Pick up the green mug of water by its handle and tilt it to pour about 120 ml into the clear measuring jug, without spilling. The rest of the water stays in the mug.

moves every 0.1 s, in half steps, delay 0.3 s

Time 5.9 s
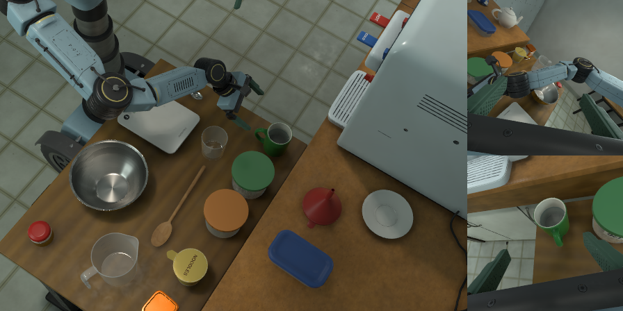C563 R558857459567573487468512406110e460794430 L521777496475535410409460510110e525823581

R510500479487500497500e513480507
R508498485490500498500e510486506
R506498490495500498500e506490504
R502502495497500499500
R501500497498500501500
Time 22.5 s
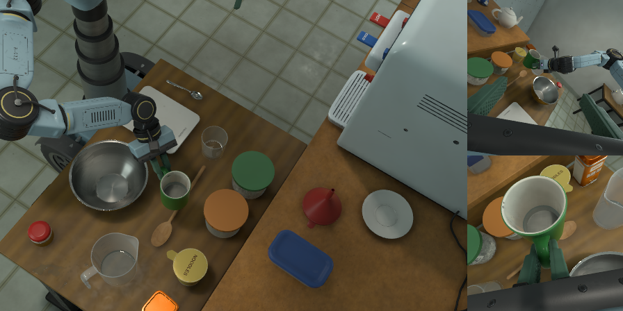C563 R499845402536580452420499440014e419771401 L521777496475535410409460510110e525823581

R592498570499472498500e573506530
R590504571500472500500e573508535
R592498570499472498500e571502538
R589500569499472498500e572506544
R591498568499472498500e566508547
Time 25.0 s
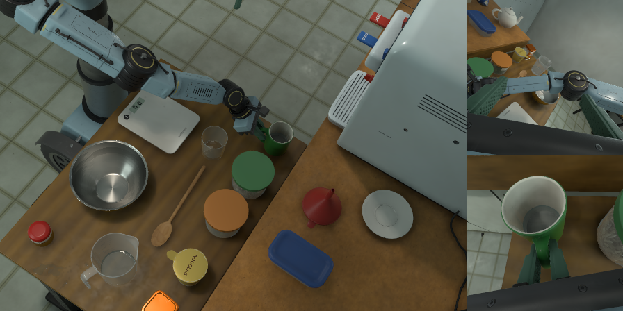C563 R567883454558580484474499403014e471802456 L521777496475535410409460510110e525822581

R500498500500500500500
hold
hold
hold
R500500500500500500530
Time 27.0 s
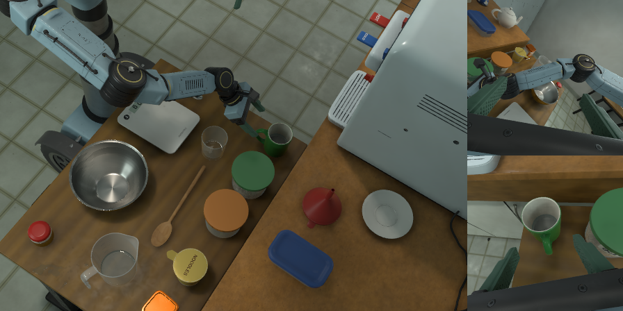C563 R561861456565574482474500403088e466786433 L521777496475535410409460510110e525822581

hold
hold
R500500500
hold
hold
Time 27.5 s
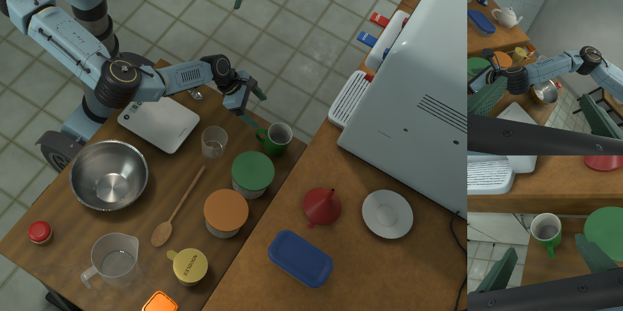C563 R560851456567572482474500403088e465782431 L521777496475535410409460510110e525822581

hold
hold
hold
hold
hold
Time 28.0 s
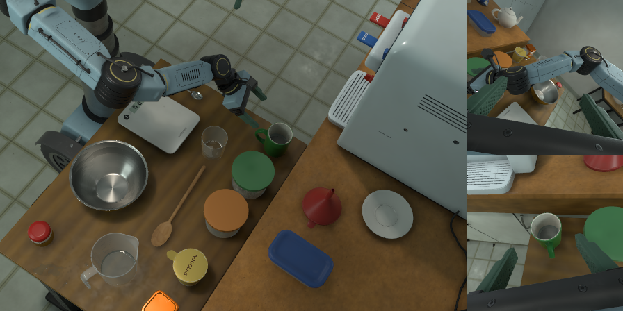C563 R560851456567572482474500403088e465782431 L521777496475535410409460510110e525822581

hold
hold
hold
hold
hold
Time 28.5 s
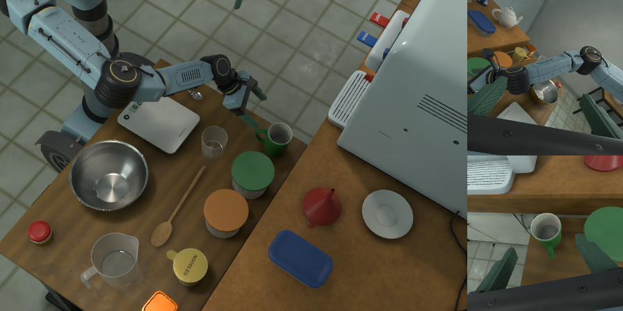C563 R560851456567572482474500403088e465782431 L521777496475535410409460510110e525822581

hold
hold
hold
hold
hold
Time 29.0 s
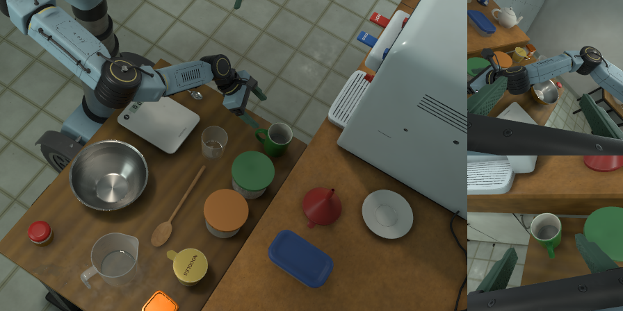C563 R560851456567572482474500403088e465782431 L521777496475535410409460510110e525822581

done
